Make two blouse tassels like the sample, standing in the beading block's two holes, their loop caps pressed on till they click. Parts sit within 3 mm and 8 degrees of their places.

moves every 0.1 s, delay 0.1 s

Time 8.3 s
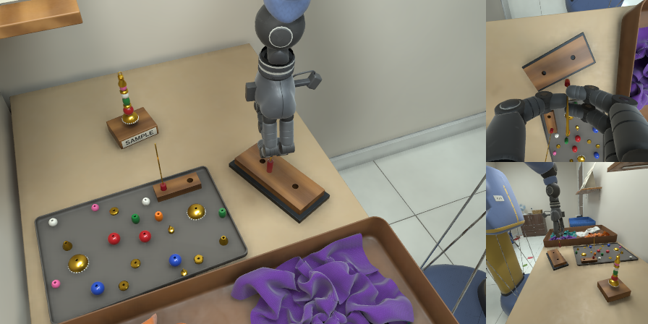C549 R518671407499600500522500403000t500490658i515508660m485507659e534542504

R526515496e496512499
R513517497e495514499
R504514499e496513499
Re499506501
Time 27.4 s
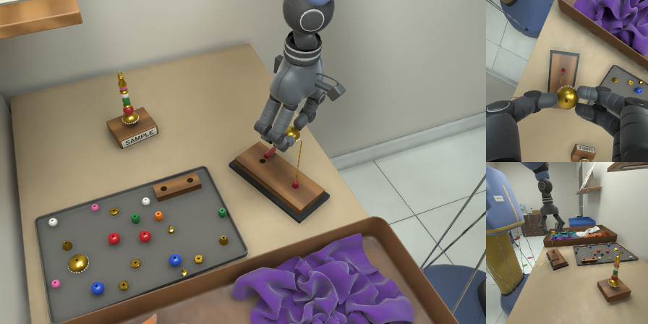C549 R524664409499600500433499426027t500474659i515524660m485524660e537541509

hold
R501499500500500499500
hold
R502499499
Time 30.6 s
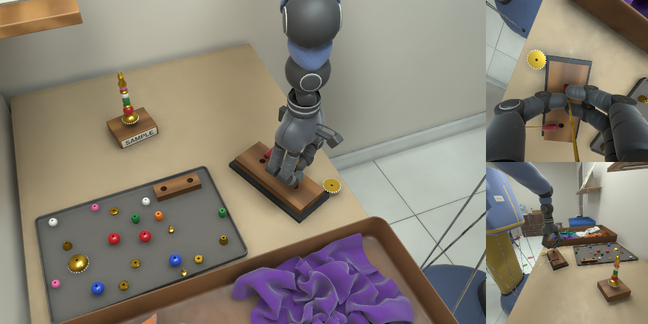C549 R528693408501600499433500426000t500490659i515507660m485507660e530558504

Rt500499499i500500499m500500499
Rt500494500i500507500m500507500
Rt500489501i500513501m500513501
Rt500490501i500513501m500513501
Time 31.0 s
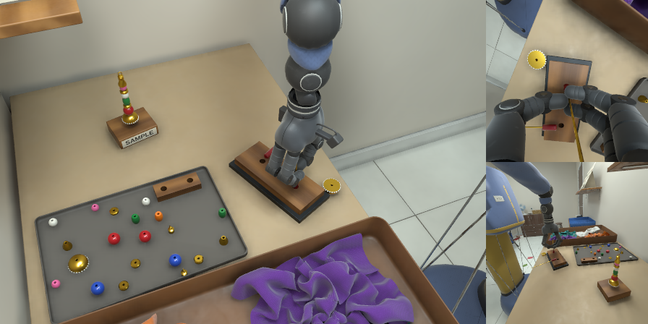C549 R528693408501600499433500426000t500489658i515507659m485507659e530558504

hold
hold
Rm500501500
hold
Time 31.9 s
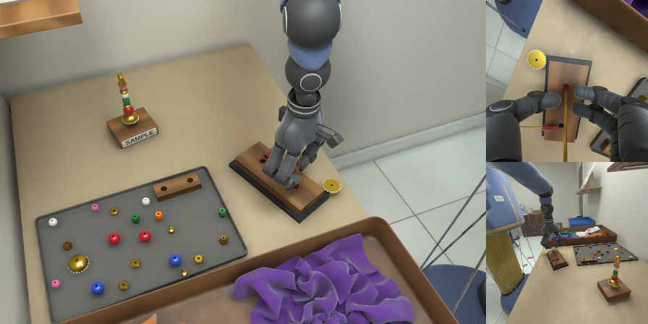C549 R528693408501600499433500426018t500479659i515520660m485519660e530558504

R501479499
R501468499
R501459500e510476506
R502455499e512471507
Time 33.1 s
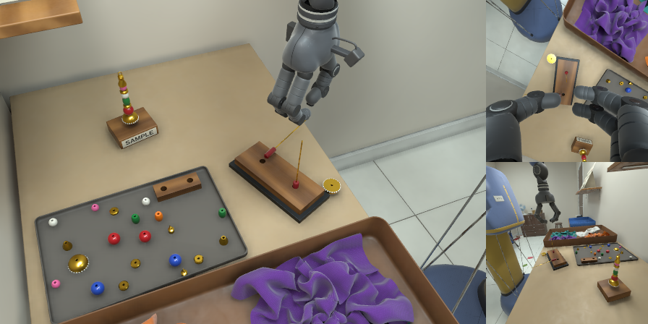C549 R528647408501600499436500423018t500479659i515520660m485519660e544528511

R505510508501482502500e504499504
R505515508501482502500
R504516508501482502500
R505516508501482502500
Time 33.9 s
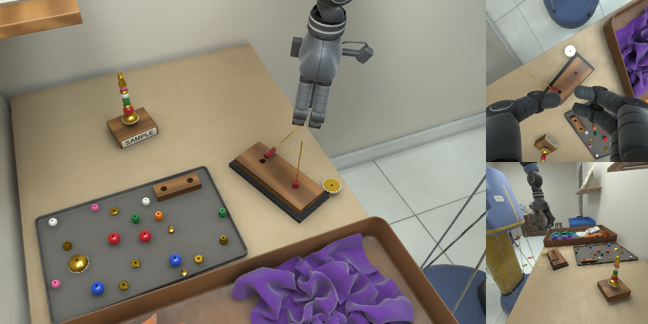C549 R531659416494600501490500400018t500479659i515520660m485519660e545532515

R505516508500482503500e502518515
R505516508500481502500e503517515
R505516508500482502500e505516517
R504516509500482503500e506517517
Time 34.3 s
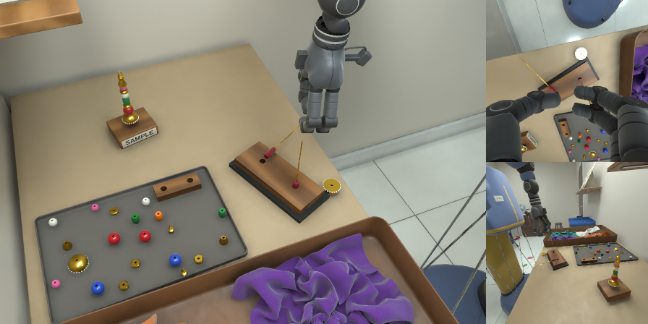C549 R533667420491600498519500402018t500479659i515520660m485519660e546539521

R503516510499482503500e509518520
R502516510499482502500
R501515510499482502500
R500515510499482502500
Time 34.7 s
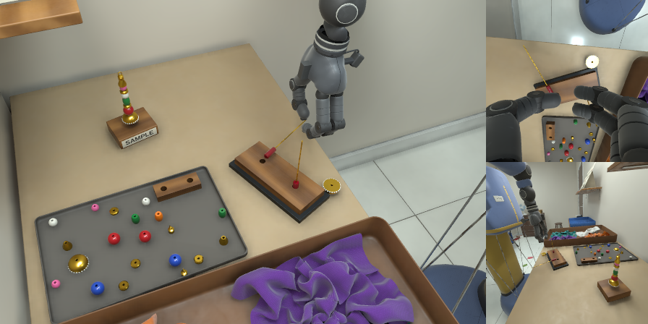C549 R534674425489599494546500411018t500479659i515520660m485519660e549546529

R500515511499482502500
R498514512499482502500
R498514512498482502500e519525527
R497513512498482502500e521524529
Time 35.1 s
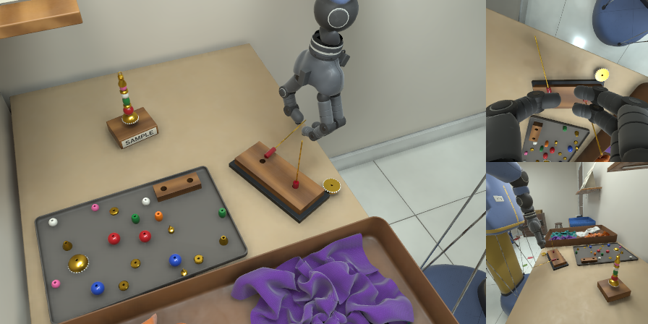C549 R533681429489599490566500425018t500479659i515520660m485519660e553552536

R495513513498482502500
R492517518499487502500e521529525
R488521524500493501500e522535526
R487519523e520525522
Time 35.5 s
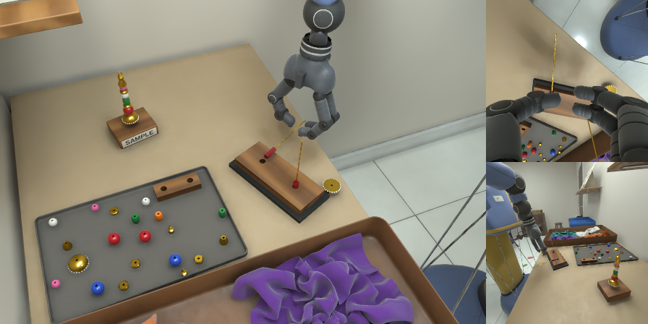C549 R530688436490598485583500444018t500479659i515520660m485519660e561563547

R488514518e515514515
R493507510500500501500e509506508
R499502503
hold
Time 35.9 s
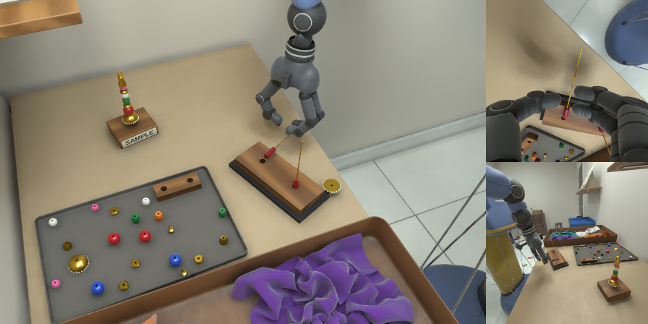C549 R525695445490598484584499446018t500479659i515520660m485519660e567570552

hold
hold
R500498500
R500498501 B500502500
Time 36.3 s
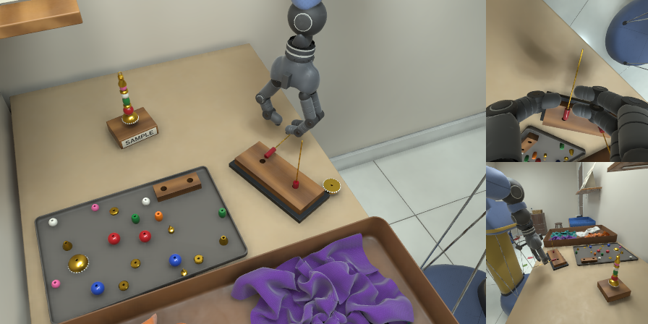C549 R525695445490598484584500446018t500479659i515520660m485519660e567570553

R500498503 B499504500
R500498504 B499506500
R500498505 B499507500
R498499507 B499508500
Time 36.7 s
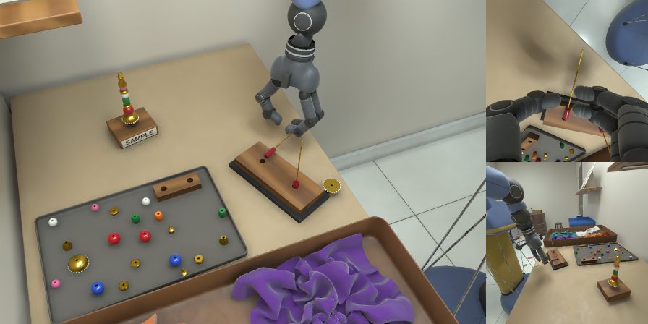C549 R525695445490598484584500446018t500479659i515520660m485519660e569570552

R498499509 B498510500
R498499510 B498511500
R498498511 B498512500
R497498512 B498514500
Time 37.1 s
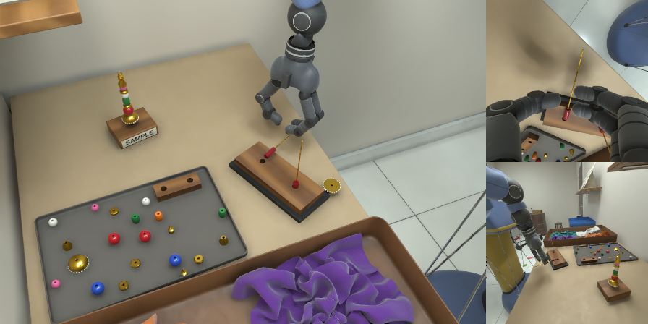C549 R525695445490598484584500446018t500479659i515520660m485519660e573571551

R497499513 B498515500
R497499513 B498515500
R497498514 B498515500
R496498515e512501507 B498515500
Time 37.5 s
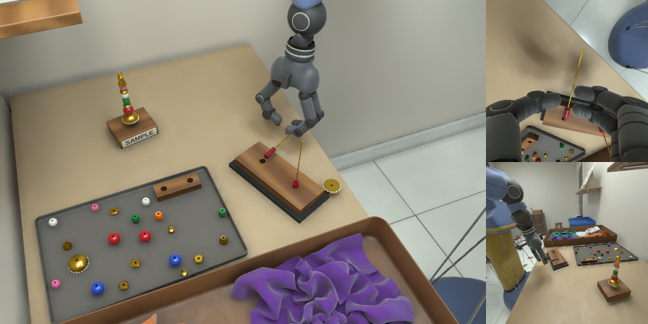C549 R525695445490598484584500446018t500479659i515520660m485519660e581573547

R497499514e511500506 B497516500
R497498514 B497516500
R497497514 B498516500
R496498514 B498515500
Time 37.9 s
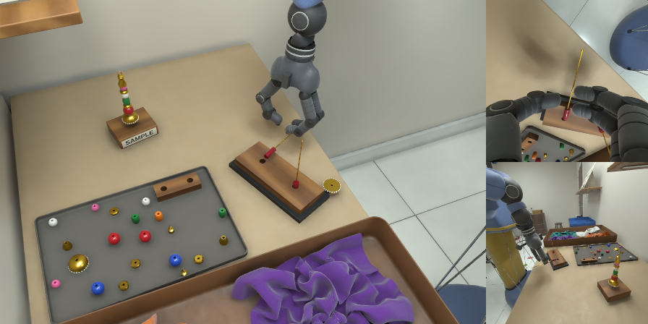C549 R525695445490598484584500446018t500479659i515520660m485519660e587572544

R496500513 B498514500
R497499512 B498514500
R498498511 B498513500
R498498510 B498512500
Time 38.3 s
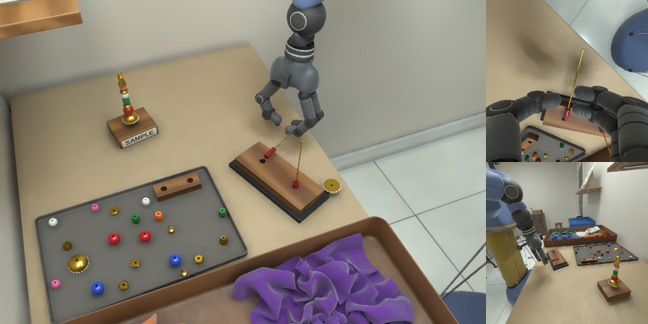C549 R525695445490598484584499446018t500479659i515520660m485519660e593574541

R498498509 B498511500
R498499508 B499509500
R499499507 B499507500
R499499506 B499506499
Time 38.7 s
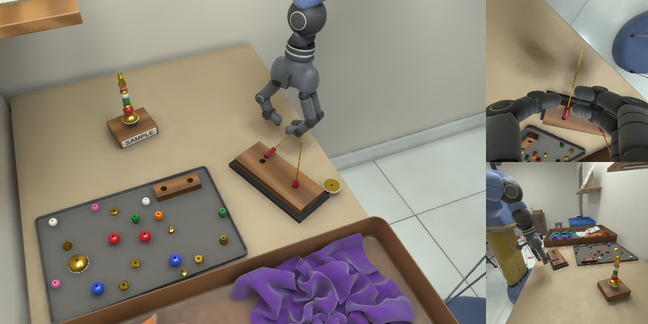C549 R525695444490598484584500446018t500479659i515520660m485519660e597575538

R500498504 B499505500
B499503500
R501498500
Re500497500
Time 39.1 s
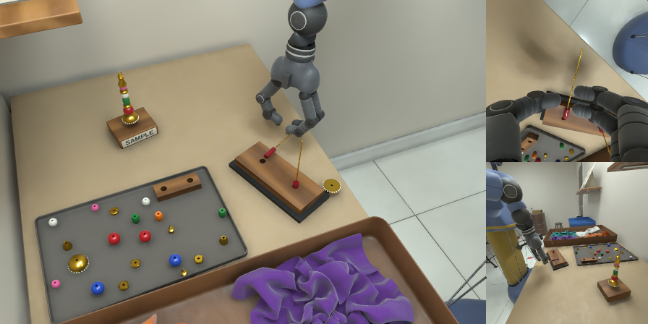C549 R525695445490598484584500446018t500479659i515520660m485519660e599575536

hold
hold
hold
hold
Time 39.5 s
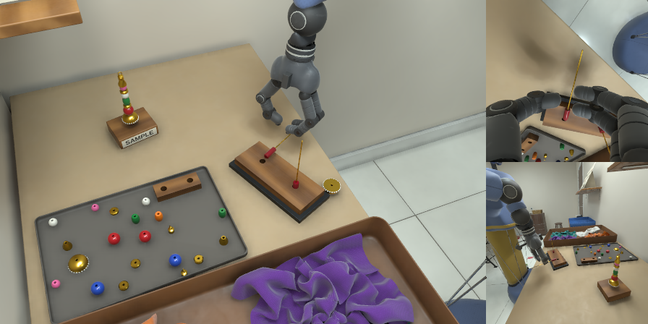C549 R525695445490598484584500446018t500479659i515520660m485519660e599574536

hold
R504502498504503497500
R508505497508506495500
R507507496510507493500
R506508497510507493500
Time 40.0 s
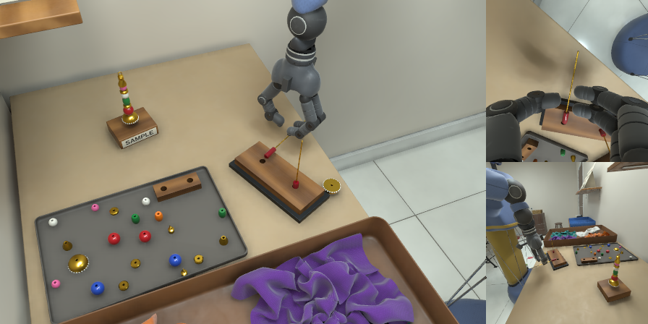C549 R527696444493599490582500442018t500479659i515520660m485519660e593572533

R504509498507505496500
R503509499503502498500
R503508499
R502508499
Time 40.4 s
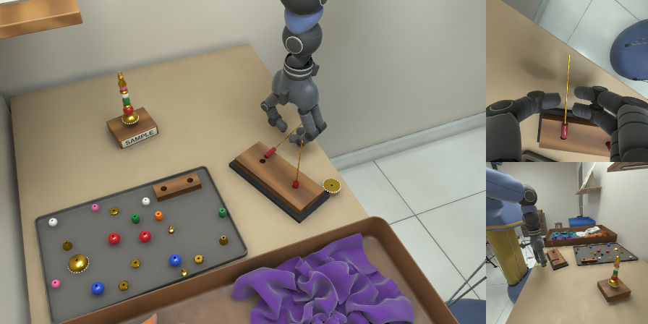C549 R528701444500600500577500436018t500479659i515520660m485519660e583572526

hold
R500500499
hold
hold
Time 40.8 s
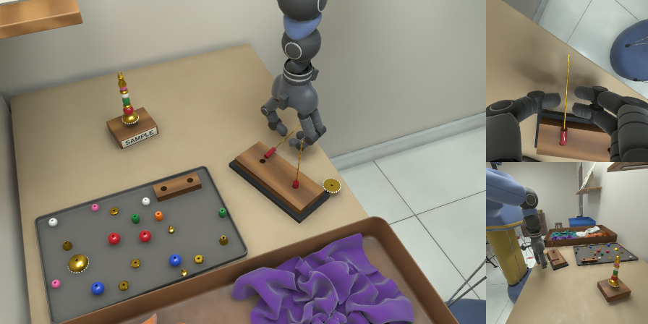C549 R528703444500600500577500437018t500479659i515520660m485519660e582572526

Rt500505500i500496500m500496500
Rt500506500i500495500m500495500
Ri500495500m500495500
Rt500504500i500495500m500495500
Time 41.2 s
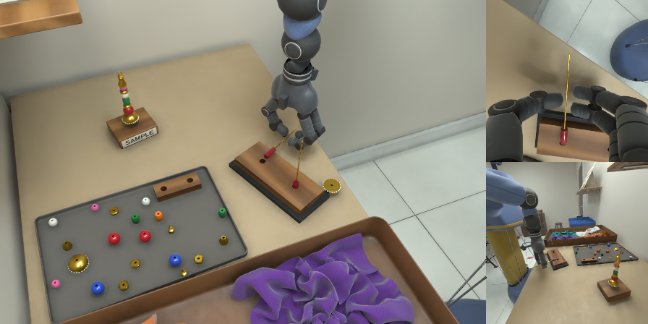C549 R528703444500600500577500437010t500484659i515516660m485516660e582572526

Rt500503500i500495500m500495500
Rt500503500i500495500m500495500
Rt500504500i500495500m500495500
Rt500504500i500495500m500495500
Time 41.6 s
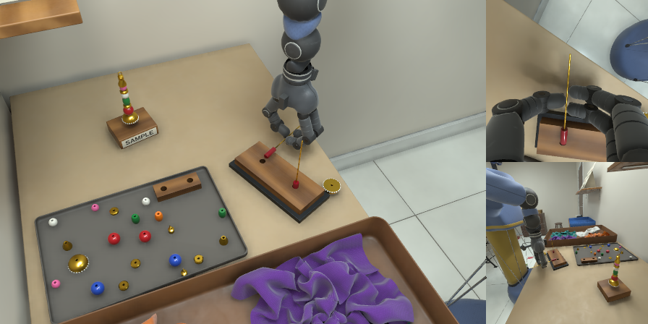C549 R528703444500600500577500437000t500488659i515510660m485510660e582572526

Rt500500499i500499499m500499499
Rt500501498i500499498m500499498
Rt500504497i500497498m500496498
hold
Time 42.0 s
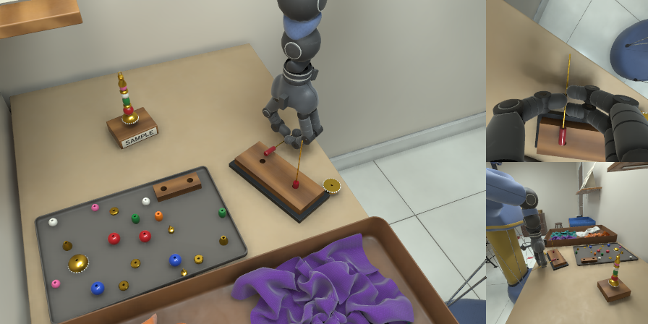C549 R528703444500600500577500437000t500489658i515508659m485508659e582572526

Rt500503499
Rm500499500
R501498499
R501492499i500499500m500499500
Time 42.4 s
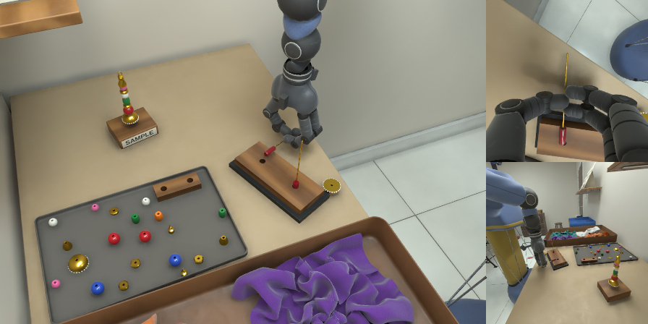C549 R528703444500600500577500437000t500492657i515506659m485506659e582572526

R501485499
R501481499e505492503
R501481499t500502500i500498500
R501481499
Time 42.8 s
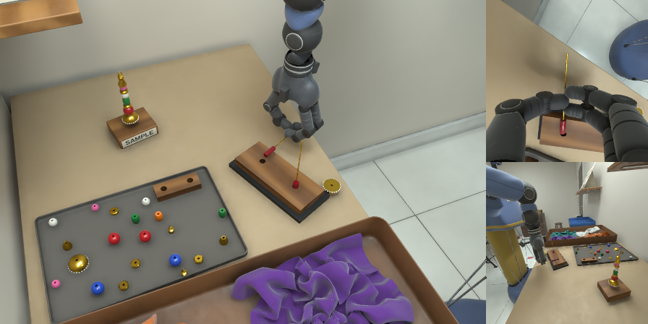C549 R528697444500600500577500437000t500492657i515506659m485506659e583570526

R502483499
R501489499t500500501i500499500
Rt500500501
Rt500501500
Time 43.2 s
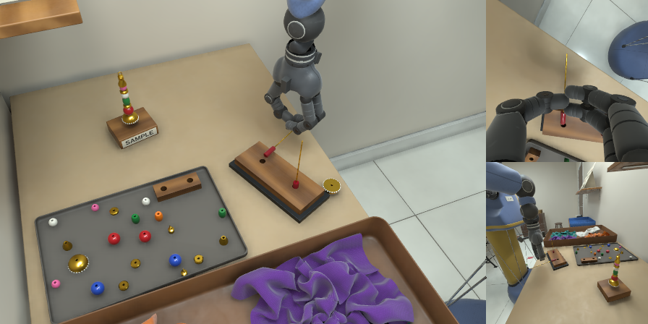C549 R528692444500600500577500437000t500492658i515506660m485506660e585568527

Rt500501500m500499500
Ri500500499m500499500
Rm500499500
Rm500500499
Ri500499500
hold
Rm500499500
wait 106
Rt500500499i500500499m500500499
Rt500496500i500504500m500503500
Rt500491500i500509500m500509500
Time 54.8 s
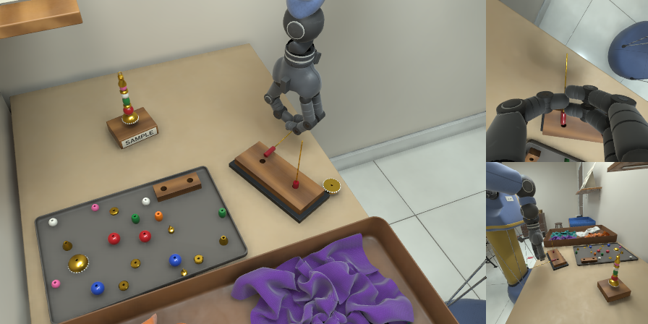C549 R528692444500600500577500437000t500492658i515506660m485506660e585568527

Rt500489500i500511500m500511500
Rt500492500
hold
hold
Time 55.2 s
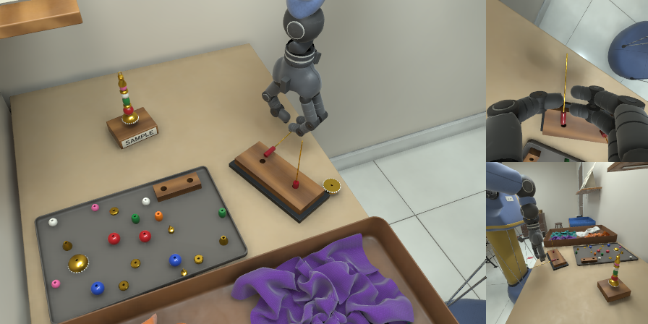C549 R528692444500600500577500437012t500482658i515516660m485516660e585568527

hold
R500500499
R497506498
R496511496
R497513497
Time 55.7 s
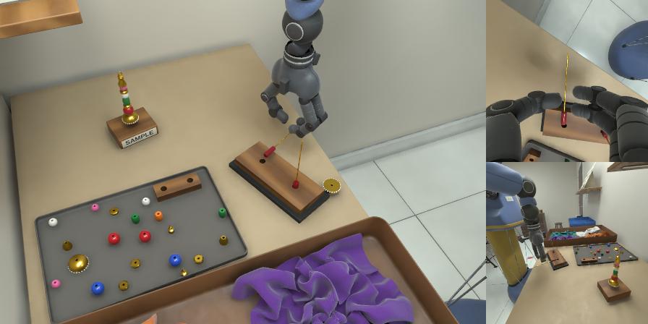C549 R527694444500600500577500437015t500480658i515518660m485518660e584568526

R499513498
R501513499e497504498
R501510500
R501505499
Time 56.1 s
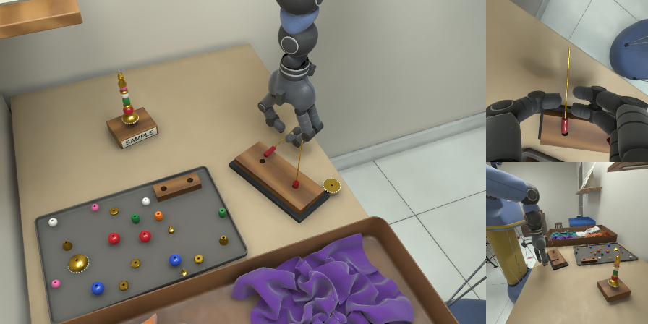C549 R526700443500600500577500437015t500480658i515518660m485518660e581570525

hold
hold
Rt500502500i500499500m500499500
Rt500506500i500496500m500495500
hold
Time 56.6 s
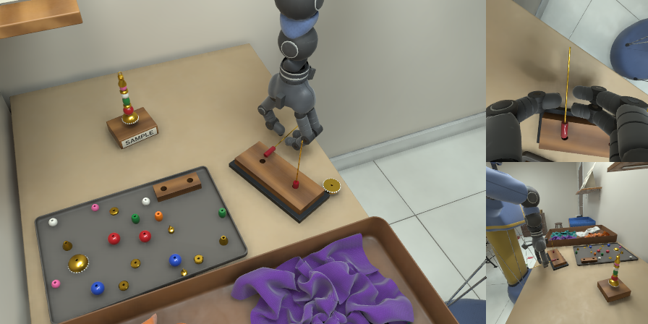C549 R526702443500600500577500437014t500481658i515518660m485517660e581571524

Ri500496500m500495500
Rt500503500i500496500m500495500
Rt500503500i500496500m500495500
Rt500503500i500496500m500495500
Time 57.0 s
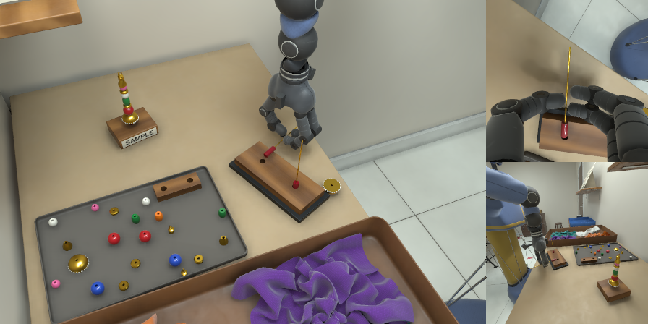C549 R526702443500600500577500437004t500486658i515513660m485512660e581571524

Rt500504500i500495500
Rt500499500i500500501m500500501
Rt500501499i500499499m500499499
Rt500502499i500498499m500497499
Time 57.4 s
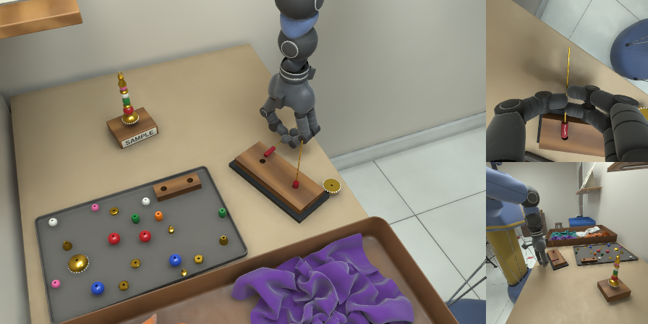C549 R526702443500600500577500437000t500489658i515509660m485508660e581571524

R501496499
R501494499
R501492499t500502499
R501490499
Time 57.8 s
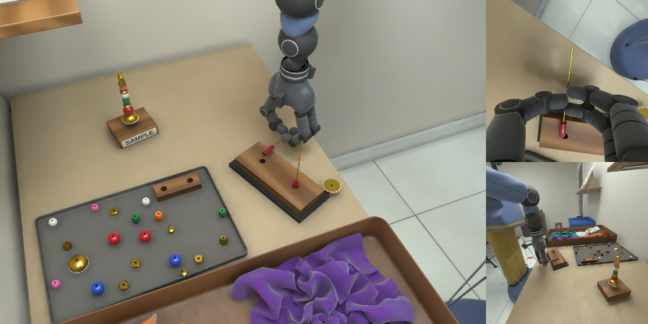C549 R526701443500600500577500437000t500490658i515508659m485506660e581570525

R501489499
R501488499
R501488500
R501489500
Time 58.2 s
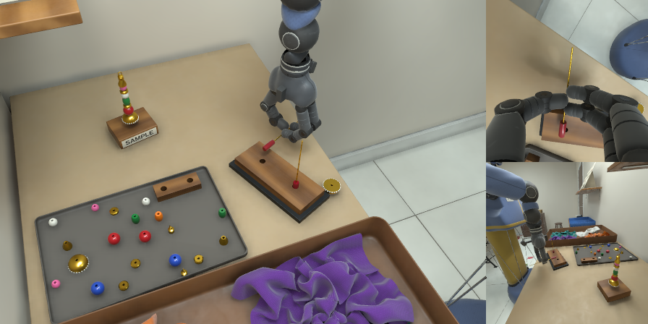C549 R526697443500600500577500437000t500490658i515508660m485506660e582569525

R501492499
hold
R501498499
hold
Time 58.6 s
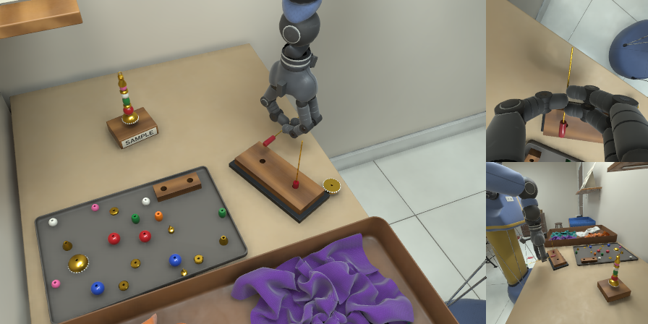C549 R526694443500600500577500437000t500490658i515508660m485506660e583568526

R501498499
R501493499
R501486499499501500500
R501484499496505499500
R500487500493511498500e519502514
